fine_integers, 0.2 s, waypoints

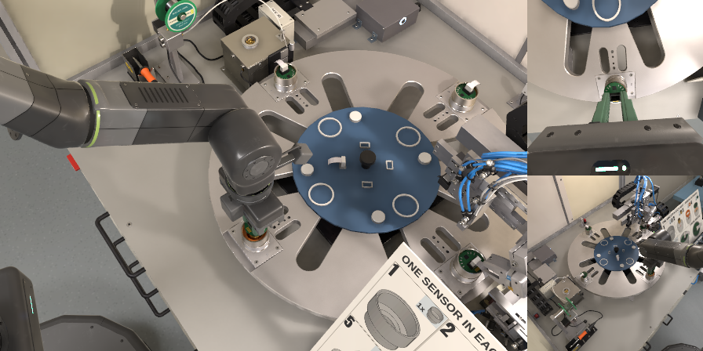R 582 7 69, 0 1 -100, 23 -97 0, 18. Base. Camera 479 -371 877, 16 48 -86, 93 -36 -3
58227,661,6854,-31160,-3582,-22,1805,0,0,0

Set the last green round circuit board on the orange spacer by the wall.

57797,380,6379,-31125,-3868,-34,39,7,-9,0
